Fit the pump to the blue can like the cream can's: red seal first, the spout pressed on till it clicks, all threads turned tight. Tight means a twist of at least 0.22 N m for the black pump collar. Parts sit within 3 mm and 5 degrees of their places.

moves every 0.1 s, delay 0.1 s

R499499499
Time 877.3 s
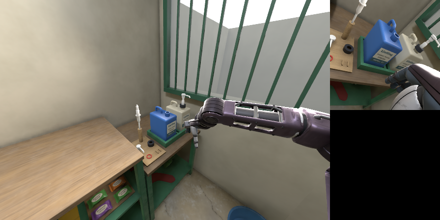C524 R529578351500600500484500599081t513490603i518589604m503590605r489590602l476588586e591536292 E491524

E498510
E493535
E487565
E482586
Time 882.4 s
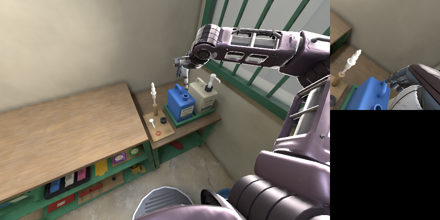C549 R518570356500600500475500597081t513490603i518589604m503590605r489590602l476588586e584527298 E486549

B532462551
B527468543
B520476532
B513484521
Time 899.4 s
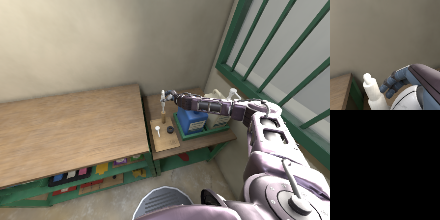C549 R498616379421557523528500596042t512512605i520567605m505567605r492533555l482532550e579573309 E486549

hold
hold
Rt500505500i500495500m500495500
hold
Rt500505500i500495500m500495500
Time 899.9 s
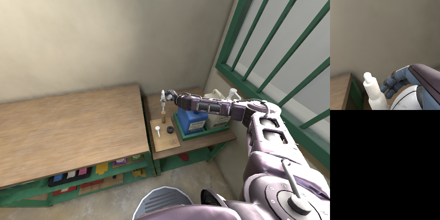C549 R498616379421557523528500596038t512514605i520564605m505564605r492533555l482532550e579573309 E486549

Rt500505500i500495500m500495500
Rt500505500i500495500m500495500
Rt500505500i500495500m500495500
Rt500505500i500495500m500495500
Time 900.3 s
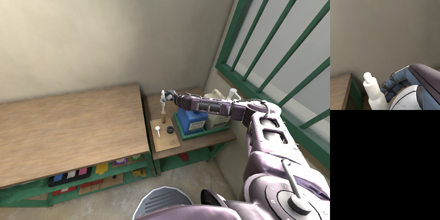C549 R498616379421557523528500596027t513519605i520559605m505559605r492533555l482532550e579573309 E486549

Rt500505500i500495500m500495500
Rt500505500i500495500m500495500
Rt500502500i500499500m500499500
Rt501511497i499496499m500496498l500501499
Rt502520493i498493497m500492496r500500498l500500498
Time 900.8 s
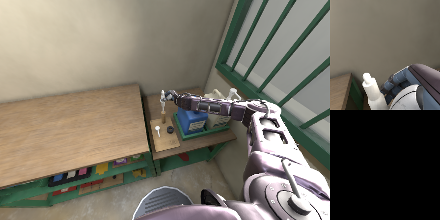C549 R498616379421557523528500596020t513522605i520554606m505554606r492533555l482532550e579573309 E486549

Rt502524491i498489496m499489495
Rr500500497l501500498
R499498499i498488496m499488495l501500498
R499493499r500500498
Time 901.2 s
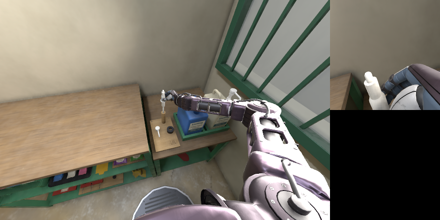C549 R498616379421557523528500596017t512525604i520554605m505554605r492533553l483533548e579573309 E486549

R500486499r500500498l500500498
R500477499
R499470499i499488496r500500498l500500498
R499459499
